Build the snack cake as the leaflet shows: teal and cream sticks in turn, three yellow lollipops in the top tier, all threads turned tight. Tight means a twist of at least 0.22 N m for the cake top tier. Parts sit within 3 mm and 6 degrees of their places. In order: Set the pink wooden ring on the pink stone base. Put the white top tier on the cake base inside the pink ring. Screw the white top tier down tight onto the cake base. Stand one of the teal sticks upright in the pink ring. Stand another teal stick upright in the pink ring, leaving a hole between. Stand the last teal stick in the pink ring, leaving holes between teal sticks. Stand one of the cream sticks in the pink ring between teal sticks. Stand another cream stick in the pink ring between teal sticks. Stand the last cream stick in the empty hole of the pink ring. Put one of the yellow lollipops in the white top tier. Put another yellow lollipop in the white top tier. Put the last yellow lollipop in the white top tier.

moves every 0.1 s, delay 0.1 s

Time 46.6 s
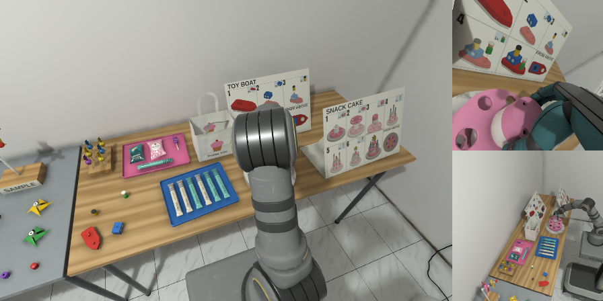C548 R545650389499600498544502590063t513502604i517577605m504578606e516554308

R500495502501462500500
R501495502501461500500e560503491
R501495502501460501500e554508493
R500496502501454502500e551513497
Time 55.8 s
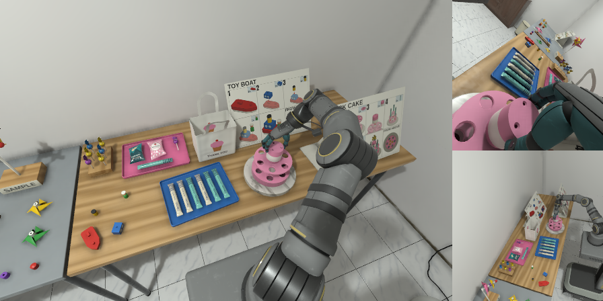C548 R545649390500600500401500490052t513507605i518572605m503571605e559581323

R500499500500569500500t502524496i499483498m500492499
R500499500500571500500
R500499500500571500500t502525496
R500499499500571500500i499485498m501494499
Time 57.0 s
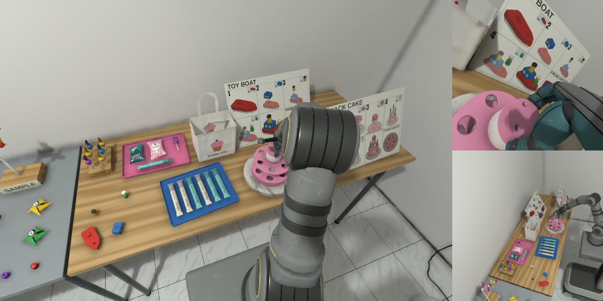C548 R546649389499600499523501597051t511507604i519571605m503569605e531552305

R498500502499542499500e426519511
R499500502499553498500
R498499503500563497500
R498497503500568497500e429556520
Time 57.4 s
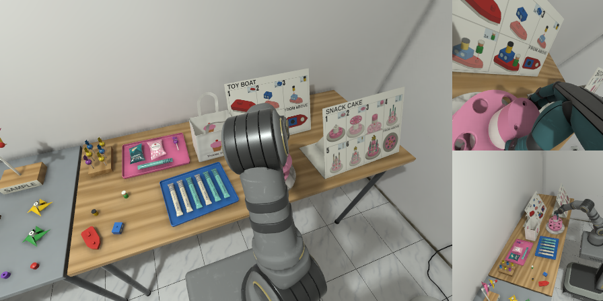C548 R546650389497600498566503575051t512507604i519571605m503569605e510556309

R497497504500570497500
R498498504500571497500
R498498504500571497500
R498498504499571498500
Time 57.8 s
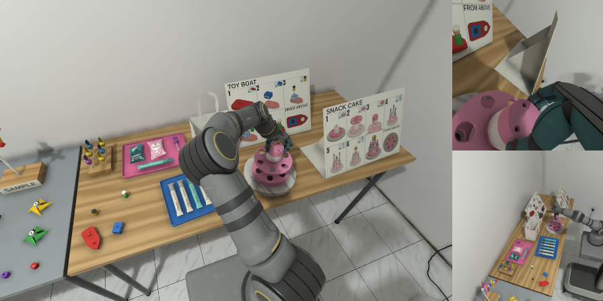C548 R546649389498600500600502508051t510506604i518570605m503569605e492573316

R499498503499571499500t509525497i498485498
R499499503499570499500
R500499502499555499500
R500499502498533499500
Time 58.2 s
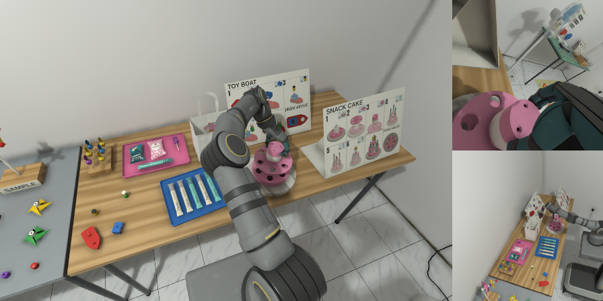C548 R546649390500600501576501435051t510508604i516572605m503571605e499588329

hold
R501498502499505500500
hold
R501498502
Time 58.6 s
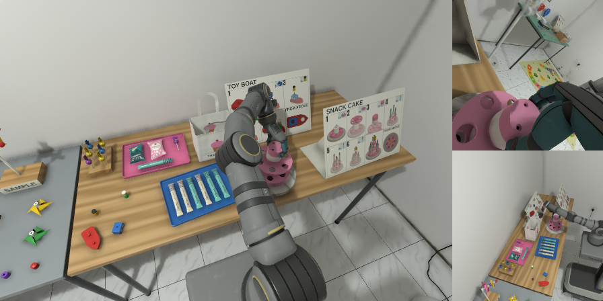C548 R546649389500600500561500421051t511508604i516572605m503571605e507593334

hold
R501500501500500500500
hold
R501500501
hold
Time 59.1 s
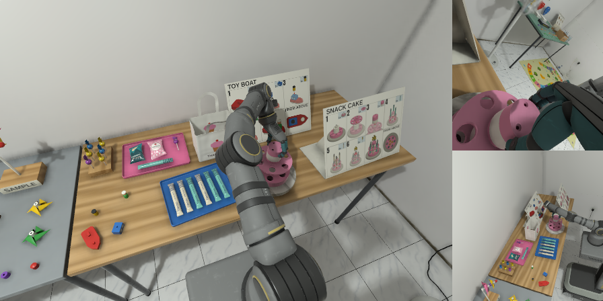C548 R545649389499600501561501421051t512508604i516572605m503571605e507593334

Rt505518498i500487499m500493499
R501499502499499499500t502506500i500495500m500498500
R501498502499498499500t500499500i500501500m500501500
R501498502499497499500t500499500i500501500m501501500
R500499502499494500500t500498500i500502500m501502500
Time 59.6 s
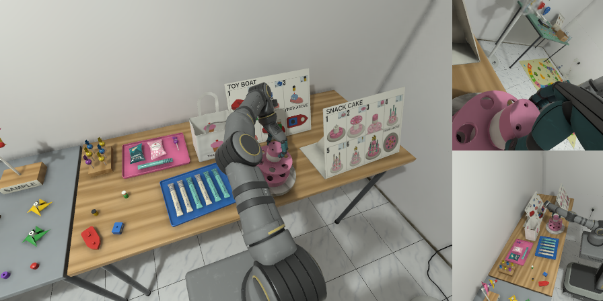C548 R546649389500600501561501421053t512507605i516573605m502572605e507593333

R500499501499476500500t500498500i500502500m500502500
R499500501499456500500t500494500i500505500m500505500
R499499500500440500500t501495500i501504500m500505500
R499499499500432499500t501497500i501502500m501503500
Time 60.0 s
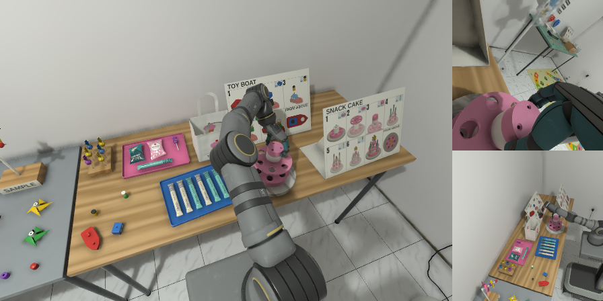C548 R546649390499600500576501435059t512504605i516576605m503576605e502590331

R500499498500429499500i501499500m501500500
R500500498499428499500
R499500498499428499500i501499500
R499501499500429499500
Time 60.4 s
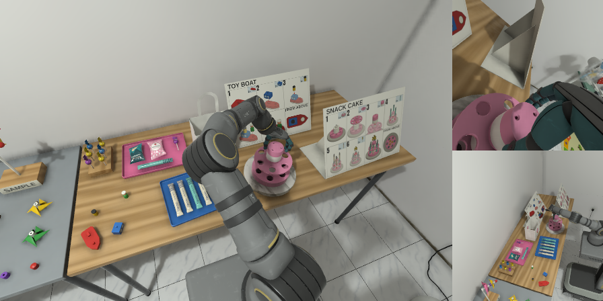C548 R546649390499600500600501504064t512501605i517578605m504578605e492576318

R499501499500430500500
R499501499500432500500t500501500
R499499500501441500500
R499496501502451500500e575473486
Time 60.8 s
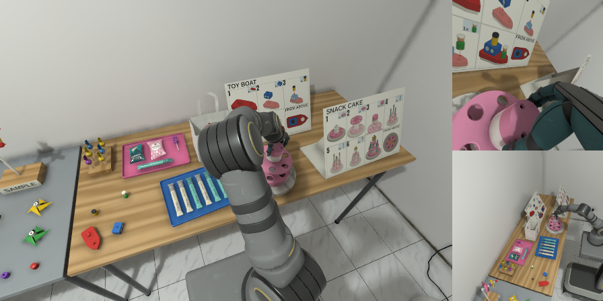C548 R546650389499600498569503573064t513501605i518577605m504578606e505559310

R499494501502459500500e568483487
R500495501502463500500e565491488
R501496501501463500500e564498489
R501496502501462501500e561503491
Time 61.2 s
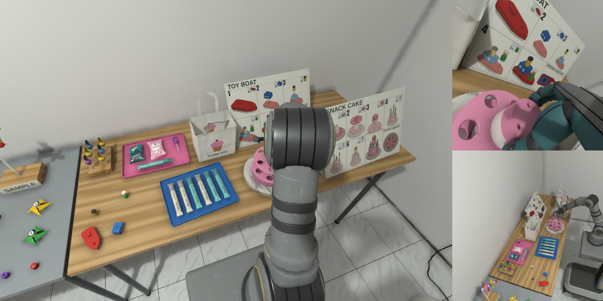C548 R545650389500600498525502597063t513502605i518577605m504578606e527552306

R501496502501460501500e556508493
R500496503501456502500
R500496503501447502500
R500497502501438502500
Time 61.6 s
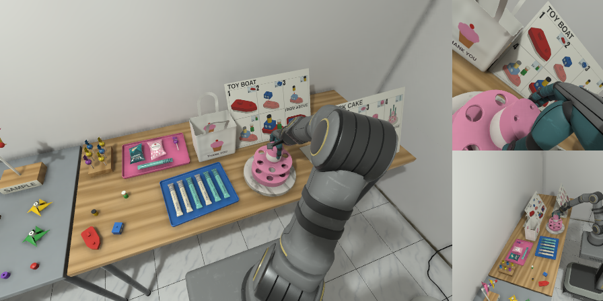C548 R545650389501600498482502598063t513502605i518577605m504578606e544554304

R501497501501432502500
R501498501501429502500
R502499500500429502500
R502500500499429502500
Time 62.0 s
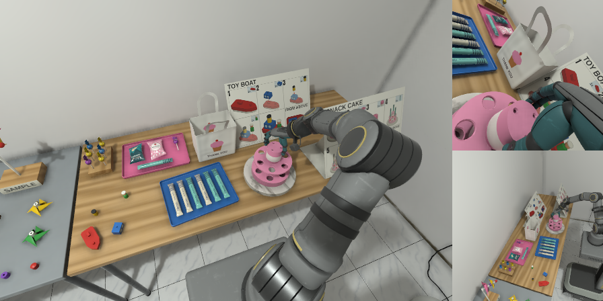C548 R545649390501600500422501563063t513502605i518577605m504578606e558563308

R502501499499429501500
R502501499499438501500t500504500i500495500m500496500
R501501498499458500500t500505500i500494500m500495500
Ri500494500m500495500
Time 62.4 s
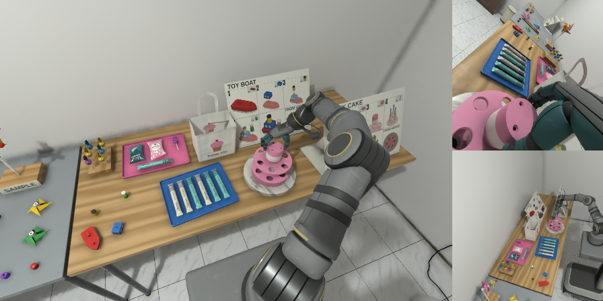C548 R545649390500600501400500491062t513502605i518576605m504577606e561580321

Rt500504500i500499500m500495500
R501500499t500499500m500495500
R501500500499500500500t500499500m500498500
R501500500500509500500t501507500i500493500
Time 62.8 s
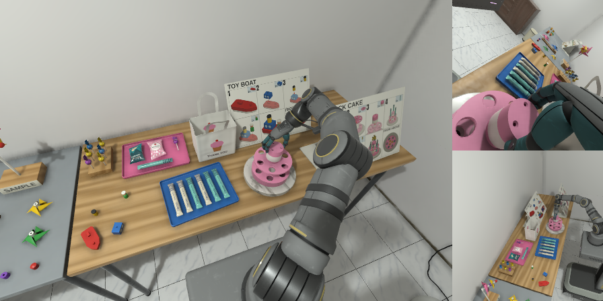C548 R545649390500600500404500473054t512506605i518574605m504572606e559584325

R501500500500529500500t501517499i500488500m500495499
R500499500500549500500t502525497i499483499m500492499
R500499500500562500500
R500499500500568500500t502524496i499483498m500491498
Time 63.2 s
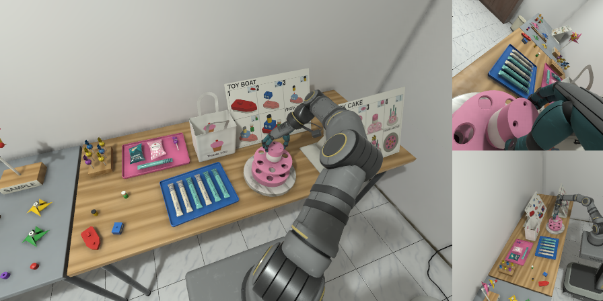C548 R545649390500600500400500496051t512507605i518572605m504571605e561579320

R500499500500570500500
R500499500500570500500m500493498
R500499499500570500500m500494499
R500500499500567500500
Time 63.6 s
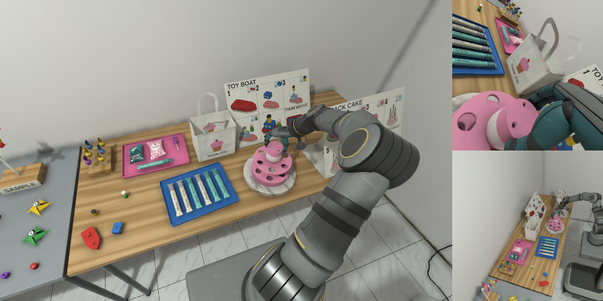C548 R545649390500600499425501566051t512506605i518570605m503569605e559563308

R499500500501558500500
R499500500501550500500
R499500500500544499500
R498500501500540499500
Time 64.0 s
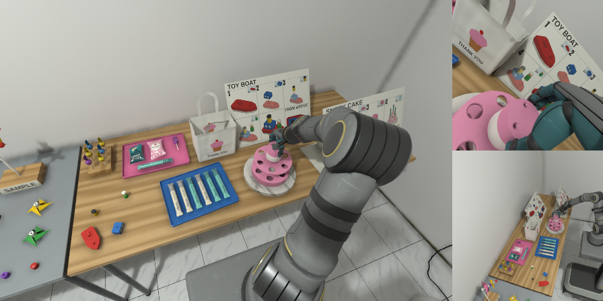C548 R546649390500600499483501599051t511507604i518570605m503569605e545554304

R498500501500537500500e439497507
R498500502501535500500
R498499502500534499500t505525496m501493499e440508508
R498499502500531499500
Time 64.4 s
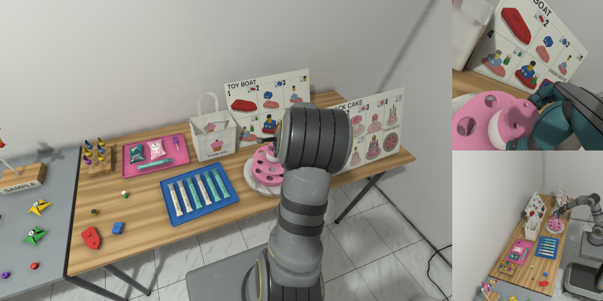C548 R546649389499600499526501597051t511507604i518571605m503570605e527552306

R498499502500528498500
R498499503500525498500
R498499503500524498500
R498499503499524499500
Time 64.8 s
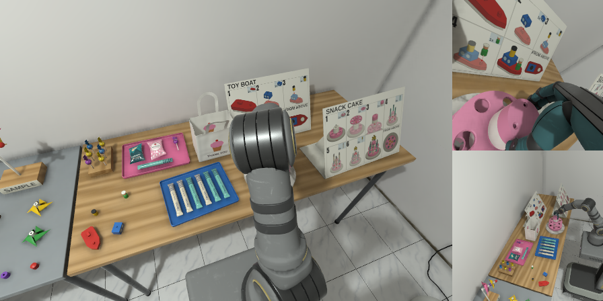C548 R546649389499600500556501583051t511507604i518571605m503570605e511555308

R498499503499524499500
R498499503499524499500
R498499503500523499500
R498499503500523499500t506525496i498484498m500493499
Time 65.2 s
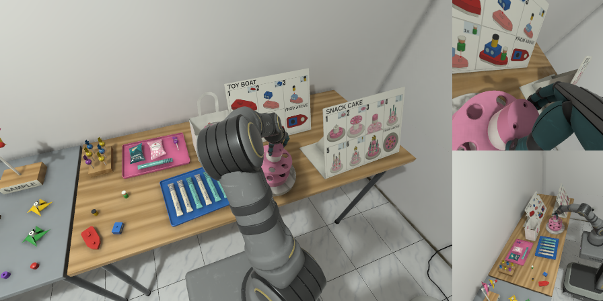C548 R546649389499600500576501565051t511507604i518571605m503570605e500561310

R498499503500523499500
R498499503499523499500
R498499503499523499500
R499499503499523499500
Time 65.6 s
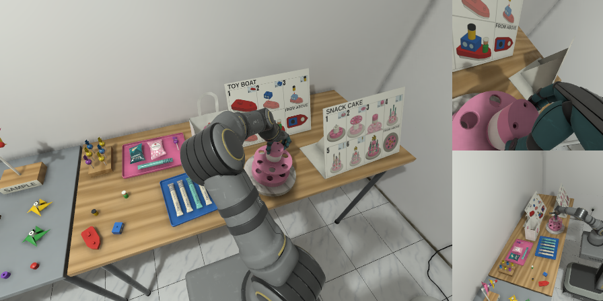C548 R546649389499600500590501543051t512507604i517571605m503569605e493568312

R499499503500524499500
R499499503500524499500
R499499503500524499500
R499499503499523500500
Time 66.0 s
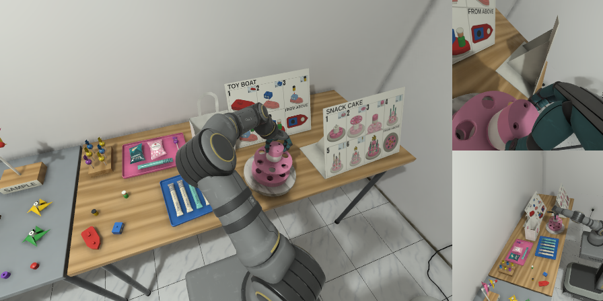C548 R546649389500600500598500518051t511507604i517571605m503569605e490574315

R499499503499523500500
R499499503499524500500
R499499503499524500500
R499499503499524499500t509526496
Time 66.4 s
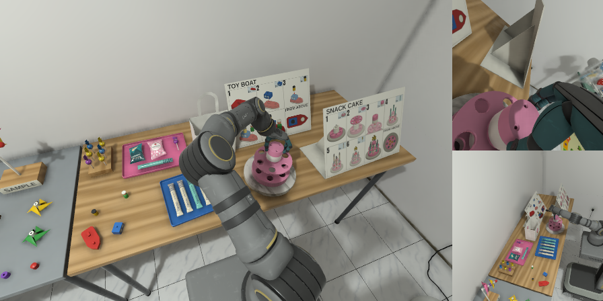C548 R546649389500600500600500492051t509507604i517571605m503570605e491580319

R500499502499524500500
R500499502500520500500
R500499502500515500500t512525496
R501500501500499500500
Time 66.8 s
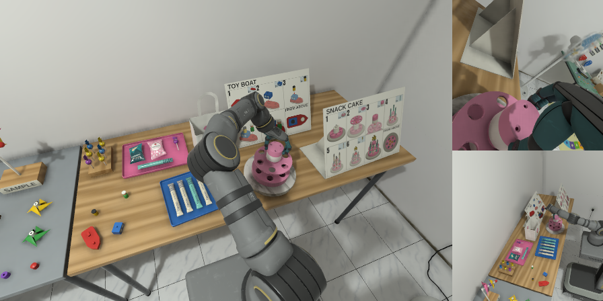C548 R546649389500600500594500467051t507507604i517571605m503570605e493584324

hold
R500500499
hold
hold
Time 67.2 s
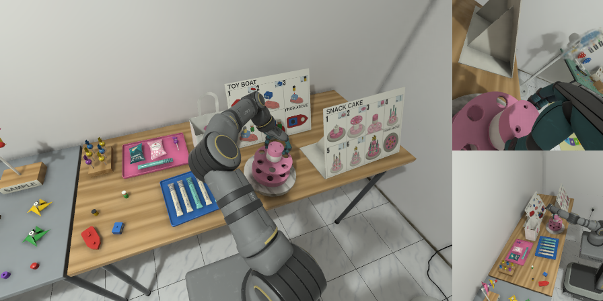C548 R546649389499600501595501467051t513507604i517571605m503570605e493584324

Rt506523497i499486499m500493499
Rt503510500i499494500m500497500
Rt500499500i500501500m500501500
Rt500499500
Rt500499500i500502500m500502500
Rt500499500i500502500m500502500
Rt500497500i500504500m500504500
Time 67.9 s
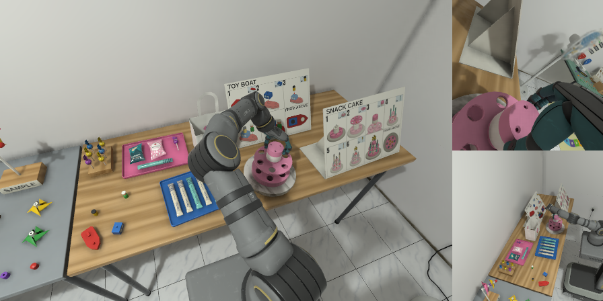C548 R546649389500600500595500468056t513504604i517573605m503572605e493584323

Rt500494500i500507500m500507500
Rt500496500i500505500m501505500
Ri500502500
hold
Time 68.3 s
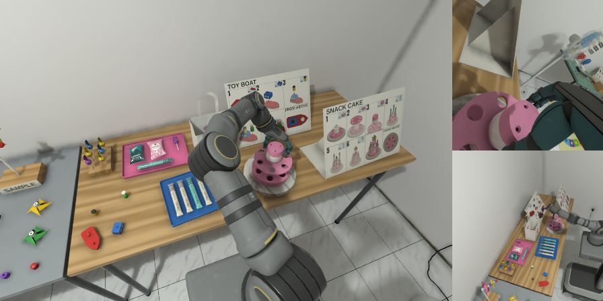C548 R546649389500600500595500468067t512499604i517579605m503578605e493584324

R500487500t500501500
R500470500i500499500m500499500
R497459500498496504500t500507500i500493500m500494500
R492457500496491509500t500512500i500488500m500488500
R484468499493482515500t500512500i500488500m500488500
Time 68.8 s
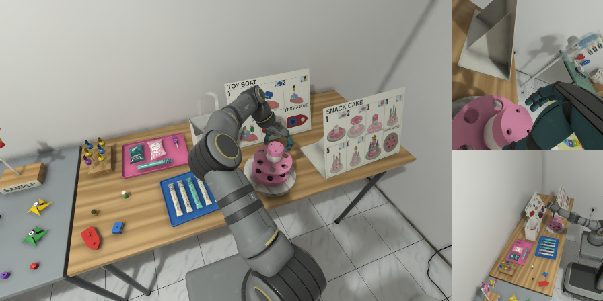C548 R545642389499600500595501469063t512501604i517577605m504577605e494581322

R478481498491475520500t500511500i500488500m500488500
R473492497490469523500t500511500i500489500m500489500
R470498497490466523500t500509500i500495500m500494500
R469500498491464522500t500503500i500496500m500496500
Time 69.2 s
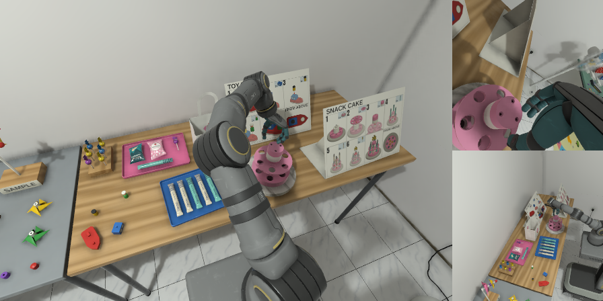C548 R539634388481598489598518491034t512515605i517561605m504562606e498572319

R468500498492463521500t500503500
R468500498493461520500t500503499i500496499m500497499
R468501497494461519500t501500500i500499500m500499500
R468502497495460517500t500501500
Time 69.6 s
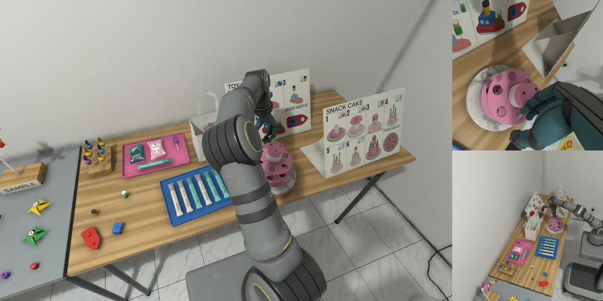C548 R528634387468589469588541526024t512520604i517557605m504558605e503567317

R468503497496460516500
R467503497497459515500
R467505497498459515500
R466506497499458514500e502499500
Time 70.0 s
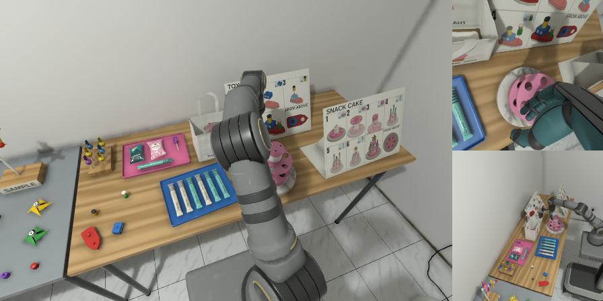C548 R518635385471581450560556557023t513521604i517557605m504557606e506564316

R467508497500458513500
R467510496500458513500
R467511496501458512500
R468512495501458512500
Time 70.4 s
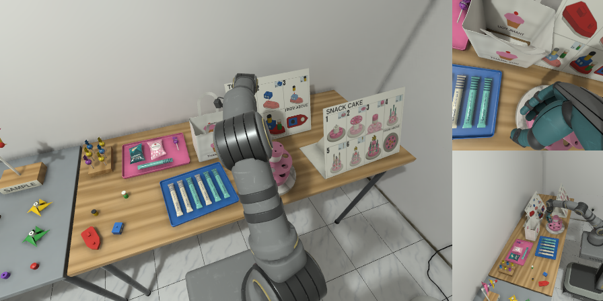C548 R507637384485578439519563575023t513521604i517557605m504557606e507564317

R468513495502458512500
R469515495503458512500
R470517495503459512500
R470518495504459513500
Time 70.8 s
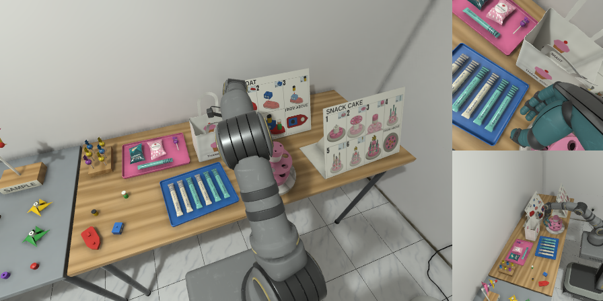C548 R497642382505578437475562575023t513521604i517557605m504557606e507565318

R471520495504459513500
R471521494505459514500
R472521494506459514500
R472522493507459515500
